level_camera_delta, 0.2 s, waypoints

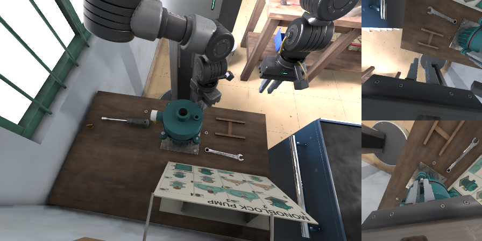R 91 578 358, 0 100 0, 59 0 -81, 12. L 299 477 360, 0 100 1, -99 0 11, 19. Base. Camera 758, 1 89 45, 100 -1 0

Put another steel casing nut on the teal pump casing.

R500506500500500501488 L500500500 B500500500
